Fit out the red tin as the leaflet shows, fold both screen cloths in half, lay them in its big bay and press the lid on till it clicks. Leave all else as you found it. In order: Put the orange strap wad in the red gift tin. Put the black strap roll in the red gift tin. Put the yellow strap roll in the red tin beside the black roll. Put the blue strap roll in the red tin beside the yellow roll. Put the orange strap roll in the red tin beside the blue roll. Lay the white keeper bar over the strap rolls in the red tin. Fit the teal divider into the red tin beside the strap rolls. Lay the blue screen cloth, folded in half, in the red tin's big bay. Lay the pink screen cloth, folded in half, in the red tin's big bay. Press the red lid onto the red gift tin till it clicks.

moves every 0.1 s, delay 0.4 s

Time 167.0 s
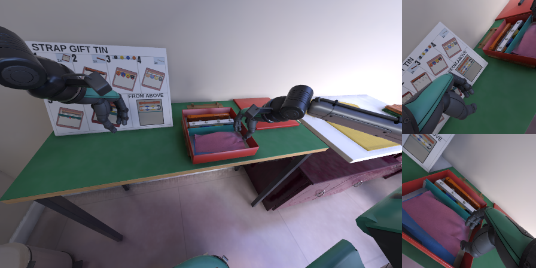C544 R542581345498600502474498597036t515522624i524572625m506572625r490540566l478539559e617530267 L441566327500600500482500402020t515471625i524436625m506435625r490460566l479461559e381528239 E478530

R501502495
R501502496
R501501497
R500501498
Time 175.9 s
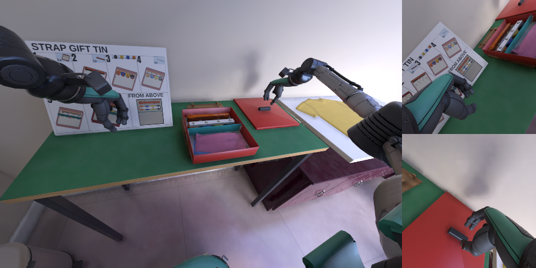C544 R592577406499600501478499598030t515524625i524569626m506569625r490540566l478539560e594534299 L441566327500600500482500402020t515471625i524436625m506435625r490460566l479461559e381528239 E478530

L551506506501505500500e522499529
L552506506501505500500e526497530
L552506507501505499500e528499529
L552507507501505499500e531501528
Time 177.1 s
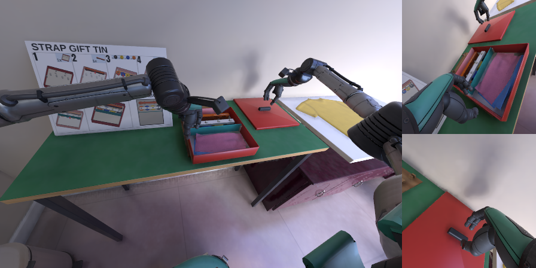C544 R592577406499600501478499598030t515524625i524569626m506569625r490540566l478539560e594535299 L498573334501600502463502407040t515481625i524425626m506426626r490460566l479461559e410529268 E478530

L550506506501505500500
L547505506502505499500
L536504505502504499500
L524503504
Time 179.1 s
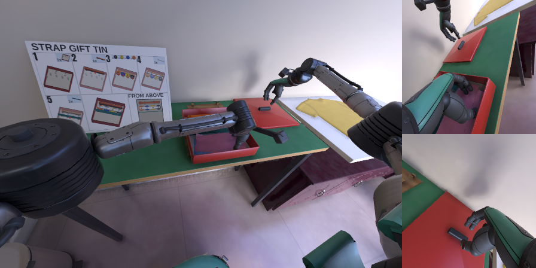C544 R592577406499600501478499598030t515524625i524569626m506569625r490540566l478539560e594535299 L541591338503600504450505413040t515481625i524425626m506426626r490460566l479461559e450539276 E478530

hold
L500501500
L500502500
hold
L500500500
hold
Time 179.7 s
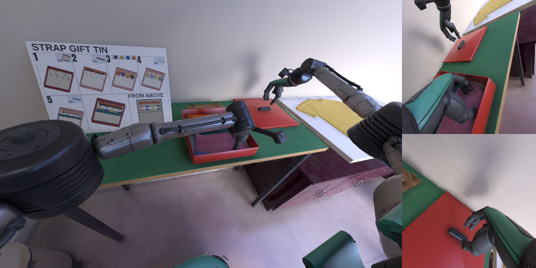C544 R592577406499600501478499598030t515524625i524569626m506569625r490540566l478539560e594535299 L540591338503600504450505413040t515481625i524425626m506426626r490460566l479461559e450539276 E478530

hold
Lt500499499
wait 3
L500500500499500500500
L500501500498501500500t500498501i500503500m500502500
L500501499498503500500t500497500m500502499
L500501498500505500500t500492499i499505499m500505499r500499498l500500499
L500501497501506500500t501487497i499507498m500507498r500500497l501500497
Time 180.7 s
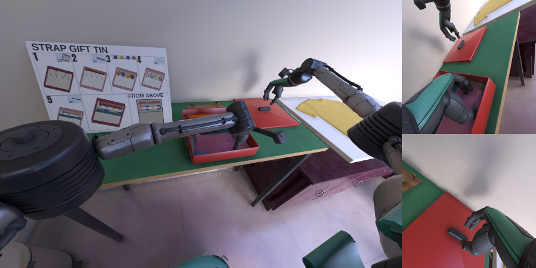C544 R592577406499600501478499598030t515524625i524569626m506569625r490540566l478539560e594535299 L540591338503600504450505413039t515480624i524425626m506426626r490460566l479461559e450539276 E478530

L500501497500507500500i499506499
L500500497500507500500t501492499i500505500m500505499r500500497l501499497
L499500497500507500500t500496500i500503500m500503500r500500497
L499500497500507499500t500496500i500503500m500503500l500500498
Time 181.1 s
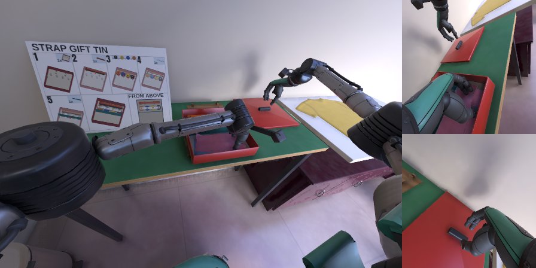C544 R592577406499600501478499598030t515524625i524569626m506569625r490540566l478539560e594535299 L541592337503600503446504416030t515475624i523429625m506430625r490460565l478461559e450540276 E478530

L499500497500506499500t500496500i500504500m500504500r500500497l500500498
L499500497501506500500t500496499l500500498
L499500497501507500500t500496499i500504499m500504499r500499497l500499498
L499500497500507500500t500496499i500504499m500504499l500499498
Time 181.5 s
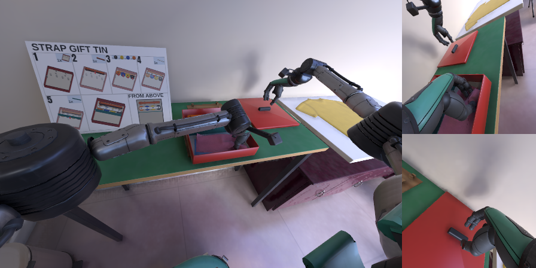C544 R592577406499600501478499598030t515524625i524569626m506569625r490540566l478539560e594535299 L540592336503600503438504421015t516466622i523435624m506435623r491460561l479460555e448541276 E478530

L499500498500506500500m500503500r499499498
L500500499500504500500r499499499l500499499
Lt500498500i500502500m500502500
Lt500497500r500498499
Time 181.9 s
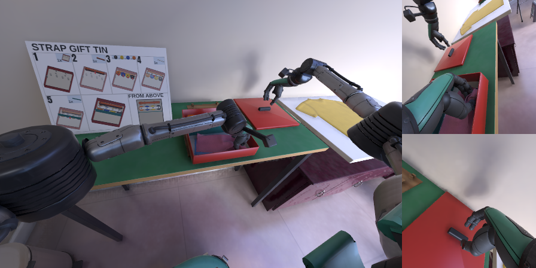C544 R592577406499600501478499598030t515524625i524569626m506569625r490540566l478539560e594535299 L540592335504600503431505428007t516461621i523439624m506440623r491460558l479460553e446542276 E478530

Lt500498500i500502500
Lt500499500m500501500
Lt500502501i500501501m500500501
Lt499503501i500500501r500500501l500500501
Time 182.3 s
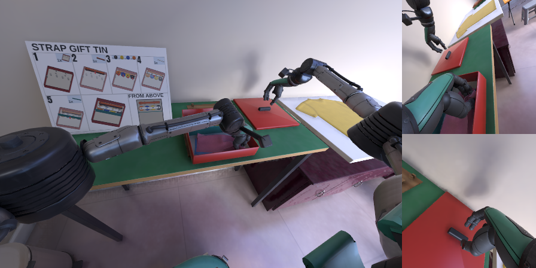C544 R592577406499600501478499598030t515524625i524569626m506569625r490540566l478539560e594535299 L540592335504600503427505432001t516459622i523442624m506443623r490458556l478458551e445542276 E478530

L500501499t499504501r500501502l501501502
Lr500501504l501501503
Lt500502501r500501504l501501503
Lt500502501m500499501r500501504l500501503
Li500499501l500501503
Lr500501502
Lr500501502
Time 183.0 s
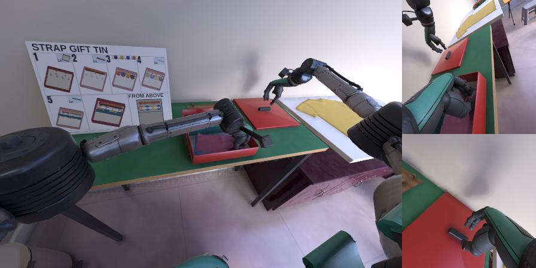C544 R592577406499600501478499598030t515524625i524569626m506569625r490540566l478539560e594535299 L540592335504600503427505432005t515463623i523443625m506443624r490458558l479459553e445542276 E478530

L500501500t500501500i501498500l500500501
L500499500t500503500i501497500m500498500r500500502l500500502
L500498500t500506500i501494500m500494500r500500502
L500497499t500508500i500492500m500492500r500500502
L500495499t500505500m500495500l501500501
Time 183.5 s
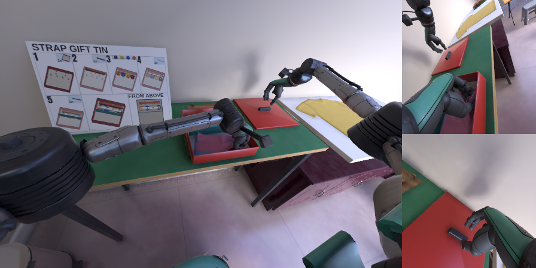C544 R592577406499600501478499598030t515524625i524569626m506569625r490540566l478539560e594535299 L540591335505600503427505432007t515464624i523443625m506442625r490460564l478461557e445542276 E478530

L500492500t500506500i500493500m500494500
L500490500
L500487500
L499485501500498500500
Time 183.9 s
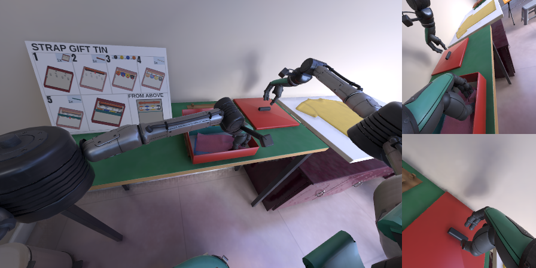C544 R592577406499600501478499598030t515524625i524569626m506569625r490540566l478539560e594535299 L540590334504600503427505432022t515472624i524435625m506435625r490460566l479461559e445542276 E478530

L499483503500495500500e501488501
L498483504500494500500e502487501
L498484504500494500500e503489501
L499488503500495500500
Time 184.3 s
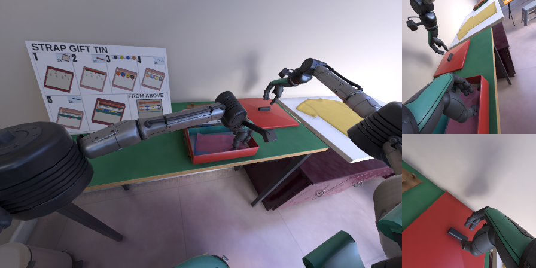C544 R592577406499600501478499598030t515524625i524569626m506569625r490540566l478539560e594535299 L540586334504600503427505432029t515475624i524431625m506431625r490460566l479461560e445541276 E478530

hold
hold
L499500500
hold
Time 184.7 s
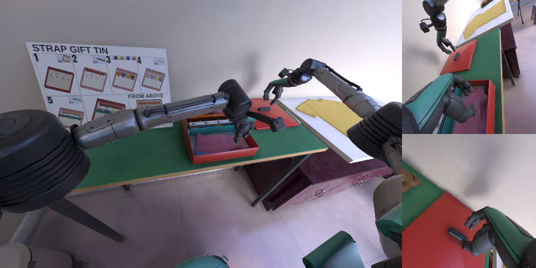C544 R592577406499600501478499598030t515524625i524569626m506569625r490540566l478539560e594535299 L539580336504600503433505426030t515476624i524430625m506431625r490460566l479461560e446536276 E478530

hold
R499507499 L499490499
R498515499 L496480499e496484501
R498519499 L485473498499498500500e486475500
R499520499 L473471497499495500500e475478498
R499516500 L460479496500493500500e465487496
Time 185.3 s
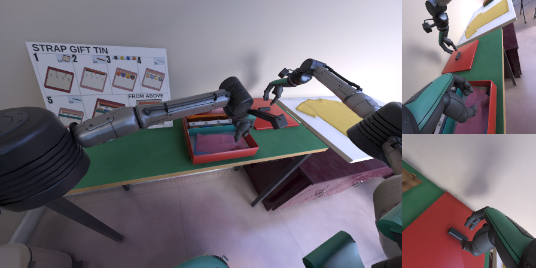C544 R592578406499600501478499598030t515524625i524569626m506569625r490540566l478539560e594535299 L539579337504600503434505425030t515476624i524430625m506431625r490460566l479461560e446535276 E478530

R499513500t500504500i500496500m500497500 L453491494499493501500e458494493
R500507500t500507500i500494500m500495500 L450497494499493501500e458496491
R500503499i500494500m500495500 L449500494499492501500
Rt500505500i500494500m500495500 L449500494499492500500
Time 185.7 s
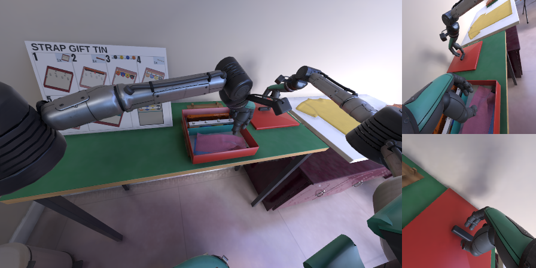C544 R591585406499600501478499598030t515524625i524569626m506569625r490540566l478539560e594537299 L533568336504600503437505423030t515476624i524430625m506431625r490460566l479461560e440527276 E478530

Rt500505500i500498500m500495500 L449500494499492501500
Rt500505500m500495500 L449500494499492501500e464499482
Rt500505499i499496499m500498499 L450500494498492501500e466498480
Rt501515495i499490497m500493497r500500498l501500498 L450500494498492501500e467500478
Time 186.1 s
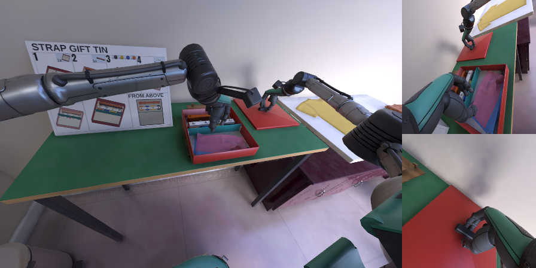C544 R591589406499600501478499598019t515530625i524564626m506565625r490540566l478539560e594538299 L509566333503600503447504415030t515476624i524430625m506431625r490460566l479461560e417525271 E478530

Rt503525490i498485495m499488494r500500497 L450500494499492501500e468501476
Rt503528487i498485494m499487493l501500497 L450500494499492500500e471500475
Rt503528488i497484494m499486493r500500497 L449500494499492500500
Rm500486494r500500497l501500497 L449499494499492501500
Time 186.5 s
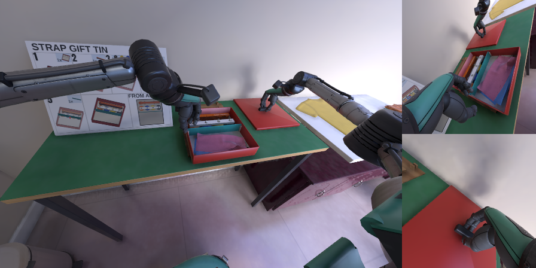C544 R591588406499600501478499598015t515532625i524562626m506562626r490540566l478539560e594538299 L487566331502600502458502409030t515476624i524430625m506431625r490460566l479461560e401525262 E478530

L450500494499492501500
Rr500500497l500500498 L453500494499493501500
Rl500500498 L456501495498493500500
L466500496499494500500e488498481
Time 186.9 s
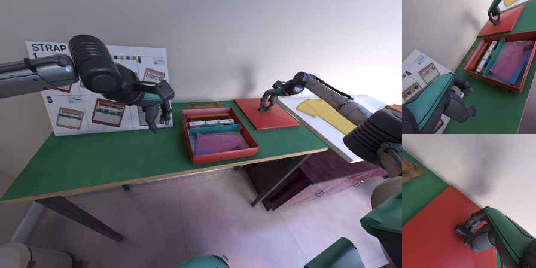C544 R591589406499600501478499598012t515534624i524561625m506561625r490540562l479539557e594538299 L465567329501600501469501405030t515476624i524430625m506431625r490460566l479461560e389527251 E478530

Rr500501498l500501498 L477499497500496501500
L489499498
hold
Rr500501499l500501499
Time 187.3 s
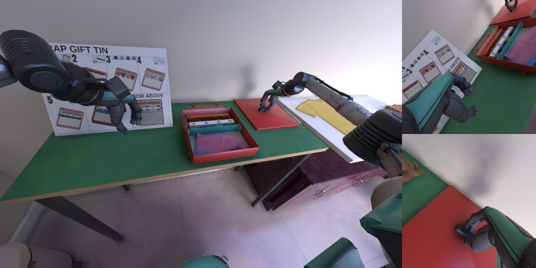C544 R591589406499600501478499598012t515534624i524560625m507561625r490540559l479539554e594538299 L448567328501600500478500402030t515476624i524430625m506431625r490460566l479461560e383528242 E478530

hold
R500497500
R499489499r499501499l500501499
R497479497
R490469491
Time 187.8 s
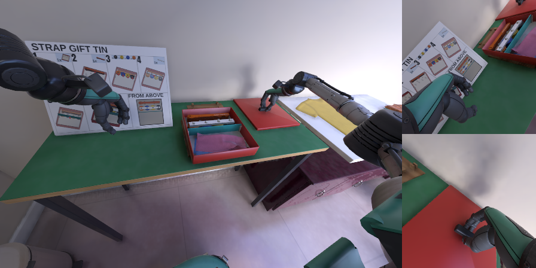C544 R591589406499600501478499598012t515533624i524560625m507561625r490541557l478541552e594538299 L441566327500600500482500402030t515476624i524430625m506431625r490460566l479461560e380527239 E478530

R480464485
R470472478
R462484472
R458494469
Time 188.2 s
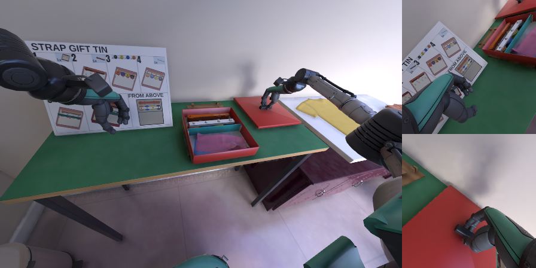C544 R591584406499600501478499598012t515534624i524560625m507561625r490542556l478542551e595537298 L441566327500600500482500402030t515476624i524430625m506431625r490460566l479461560e380527239 E478530

R457499469
R457500469
R457499469
R457499468
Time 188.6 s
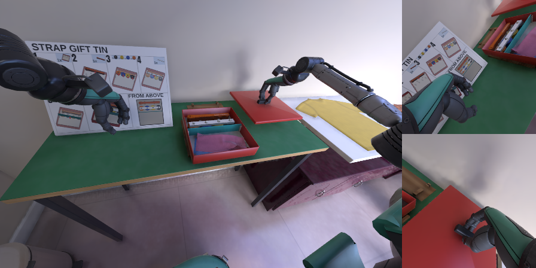C544 R579573397499600501478499598012t515534624i524560625m507561625r489542556l478542551e603534291 L441566327500600500482500402030t515476624i524430625m506431625r490460566l479461560e380527239 E478530

R458500468
R458500469
R458499470e498498503
R457499469e496497506
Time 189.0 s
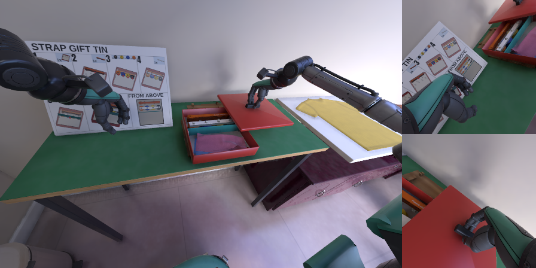C544 R558573383499600501479499598012t515534624i524560625m507561625r489542556l478542551e607533285 L442566327500600500482500402030t515476624i524430625m506431625r490460566l479461560e380527239 E478530

R457499469
R459500470
R462499473
R471499479t504529488i498485495r500501500
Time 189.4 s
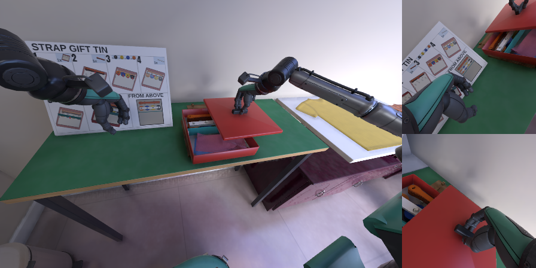C544 R542573371499600501479499598012t515534624i524560625m507561625r489542556l478542551e607533285 L441566327500600500482500402030t515476624i524430625m506431625r490460566l479461560e380527239 E478530

R481499485
R490499492
hold
hold
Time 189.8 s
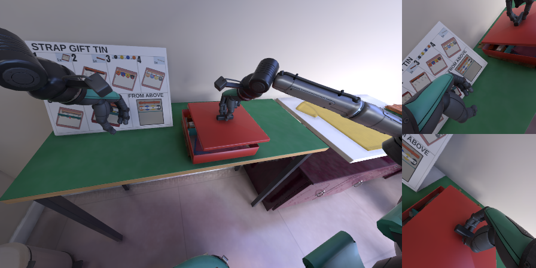C544 R524573359500600501479499598012t515534624i524560625m507561625r489542556l478542551e604534290 L442566327500600500482500402030t515476624i524430625m506431625r490460566l479461560e381527239 E478530

hold
R498500503499502498500
R496501505498504496500
R496502503 L499500500
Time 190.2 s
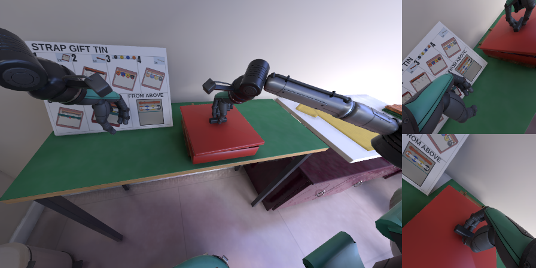C544 R519573355499600501479499598012t515533624i525560626m507561625r490543556l478542551e602534292 L442566327500600500482500402030t515476624i524430625m506431625r490460566l479461560e381527239 E478530

R498503501
R500503499500501500500t505529488m498486493
R501503499
R503502498
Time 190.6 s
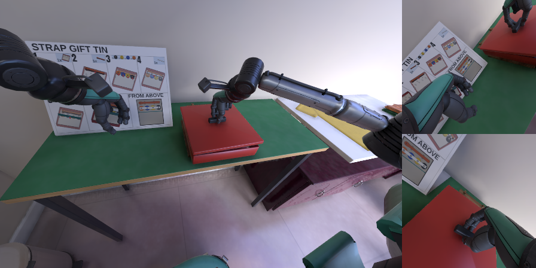C544 R518574356503600498482502598012t515533624i525560626m507561625r490543556l478542551e599534295 L442566327500600500482500402030t515476624i524430625m506431625r490460566l479461560e381527239 E478530

R504501497
R504501497501500501500
R503502498501500502500
R502503498502500503500
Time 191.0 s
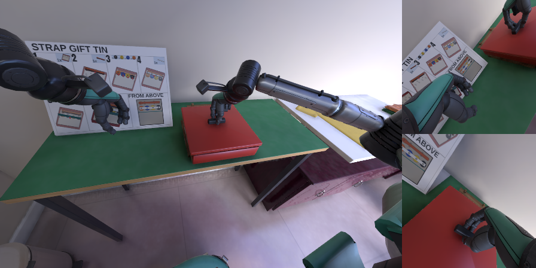C544 R518575356503600498483502598012t515533624i525560626m505561625r490543556l478542551e599535295 L441566327500600500482500402030t515476624i524430625m506431625r490460566l479461560e380527239 E478530

R501504499502500503500
R501504499
R500503500
hold
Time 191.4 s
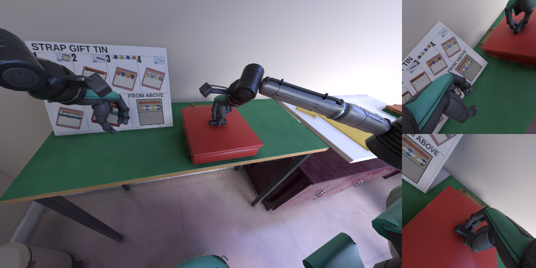C544 R519577355500600500482500598012t515534624i525560626m505561625r490543556l478542551e601535293 L441566327500600500482500402030t515476624i524430625m506431625r490460566l479461560e381527239 E478530

hold
hold
R500502499
R500505499
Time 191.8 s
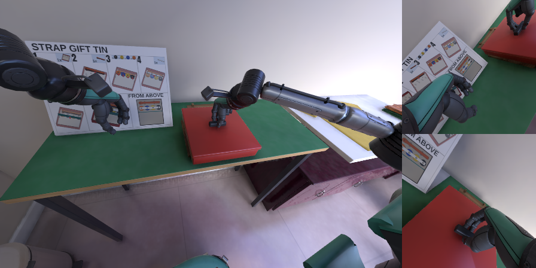C544 R519578355499600501483498598012t515533624i525560626m505561625r490543556l478542551e602535292 L441566327500600500482500402030t515476624i524430625m506431625r490460566l479461560e380527239 E478530

R500508499
R500510499
R500513500499500500500
R501515500
R501517500t504528488i496485494m500487494
R501517500
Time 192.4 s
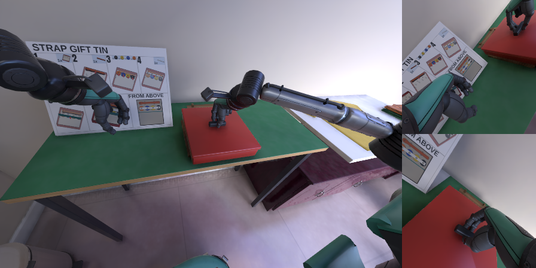C544 R519578356498600502482498598012t515534624i525560626m505561625r490543556l478542551e602536293 L441566327500600500482500402030t515476624i524430625m506431625r490460566l479461560e380527239 E478530

R501518500
R501519500
hold
hold
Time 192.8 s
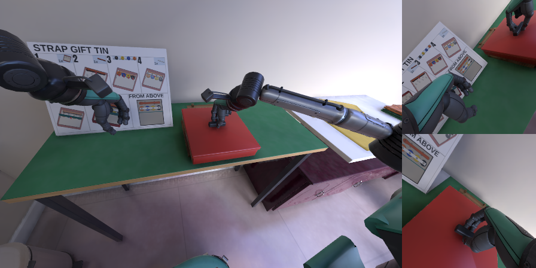C544 R519579356498600503482497598012t514534624i524560626m505561625r490543556l478542551e602536293 L441566327500600500482500402030t515476624i524430625m506431625r490460566l479461560e381527240 E478530

R501504501499500500500
R501506500499500499500
R501502500
R502497499
R501496499
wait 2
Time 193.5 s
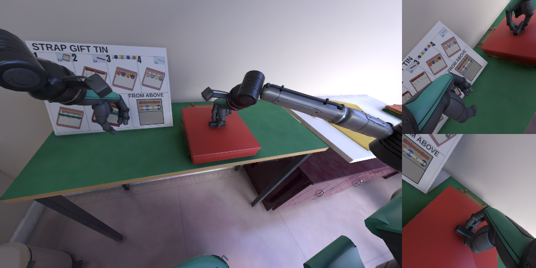C544 R519579355498600502482498598012t514533624i524560625m505560624r490543556l478542551e602536292 L441566327500600500482500402030t515476624i524430625m506431625r490460566l479461560e380527239 E478530

hold
hold
R500497500
R500498500t503522492i498489496m500490496
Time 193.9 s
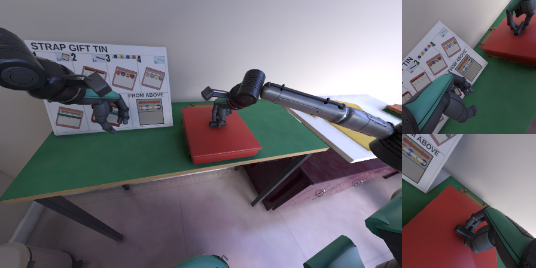C544 R519578355499600501482498598012t514533624i524560625m505561625r490543556l478542551e602536292 L441566327500600500482500402030t515476624i524430625m506431625r490460566l479461560e381527238 E478530

Rt501508498i499496499m500497499
Rt500499500i500501500m500501500
R500499500t500499500i500501500m500501500
Rt500499500i500502500m500502500
Rt500499500i500502500m500502500
Rt500495500i500506500m500506500r500499501l500499501
Rt501493500i500507500m500506500r500500503l500500503
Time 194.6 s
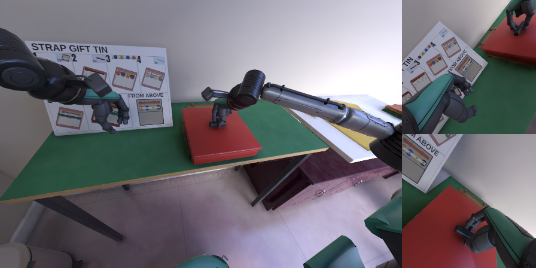C544 R519578355498600502482498598015t514531624i524561626m505562625r490543556l478542551e602536292 L441566327500600500482500402030t515476624i524430625m506431625r490460566l479461560e380527239 E478530

Rt501495500r500498506l500499504
Rm501502500r500499503l501498506
Rr500497504
Rr500498504l501500502
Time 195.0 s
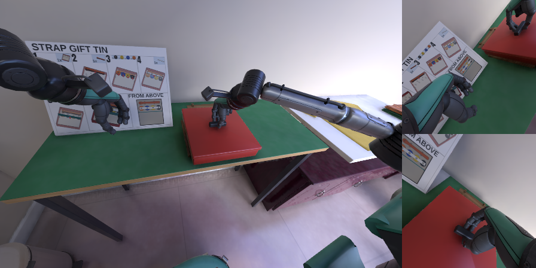C544 R519578355498600502482498598024t514527625i524565626m506566625r490542557l478542552e602536292 L441566327500600500482500402030t515476624i524430625m506431625r490460566l479461560e380527239 E478530

R500498500t500498500i500502500m500502500l500500502
R501489500t500493500i500507500m500507500
R502478499t500491500i500509500m500510500r500501501
R507466499r500501501l501499501
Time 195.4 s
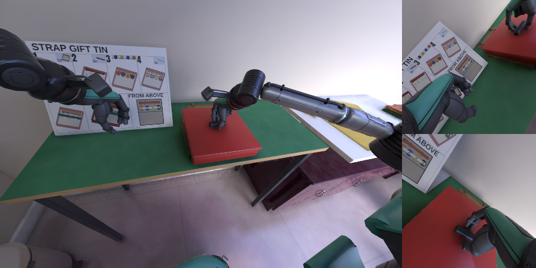C544 R519578355498600502482498598031t515524625i524569626m506569625r490539563l478540558e602536292 L441566327500600500482500402030t515476624i524430625m506431625r490460566l479461560e380527239 E478530

R513458499499499500500
R524457499499497500500m500501500
R534463498500496500500
R543473497500495500500
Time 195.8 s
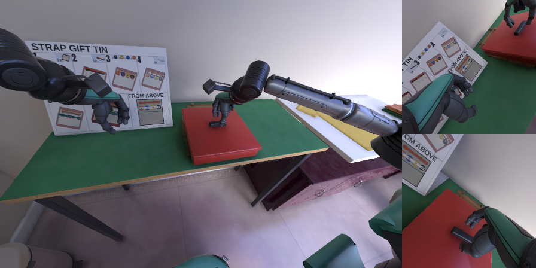C544 R521569355498600502482498598047t515516625i524578626m506579625r490540565l478539559e602534291 L441566327500600500482500402030t515476624i524430625m506431625r490460566l479461560e380527239 E478530

R549482497499494500500
R552491497499494500500
R552497497500494500500
R553500497500494499500
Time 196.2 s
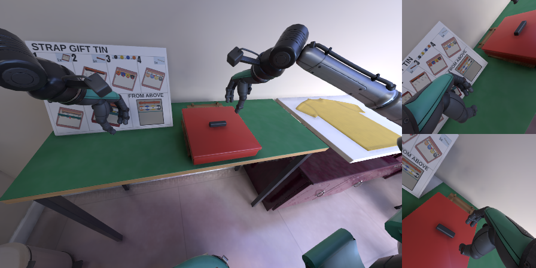C544 R534554354498600501477498597050t515515625i524579626m506580625r490540566l479539560e609530283 L441566327500600500482500402030t515476624i524430625m506431625r490460566l479461560e380527239 E478530

R553500497499495499500e512500467
R551499497499495500500e508503473
R547499497500495500500
R537501498500496500500
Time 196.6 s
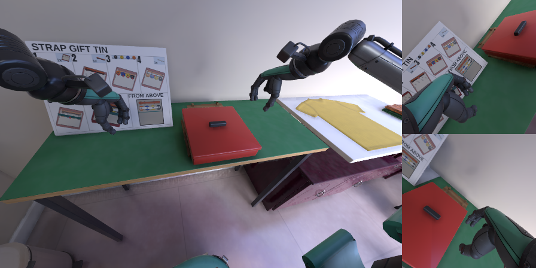C544 R554551353498600501469498595050t515515625i524579626m506580625r490540566l479539560e616529270 L441566327500600500482500402030t515476624i524430625m506431625r490460566l479461560e380527239 E478530

R525500499500497499500
R512500499
hold
R500500500500500500500
